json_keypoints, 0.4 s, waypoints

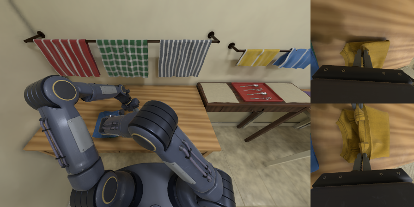R 357 128 892, 34 -39 -86, -1 -91 41, 4. L 498 127 891, -1 -40 -92, -1 -92 40, 6. Base. Head 0 49. Camera 51 2 1502, 66 0 -75, 0 -100 0
{"right": {"points": [316.2, 173.9, 995.1, 356.7, 138.4, 887.2, 356.5, 116.8, 896.8]}, "left": {"points": [498.8, 175.4, 1000.7, 497.9, 115.4, 895.9, 498.1, 138.9, 885.6]}, "base": [0.0, 0.0, 0.000], "head": [0.000, 0.851]}

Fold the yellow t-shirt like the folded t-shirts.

{"right": {"points": [315.5, 188.9, 968.5, 356.4, 150.6, 861.9, 356.3, 131.5, 870.8]}, "left": {"points": [498.9, 191.2, 973.9, 497.9, 128.7, 870.6, 498.1, 153.2, 859.3]}, "base": [0.1, -0.1, 0.000], "head": [-0.002, 0.851]}
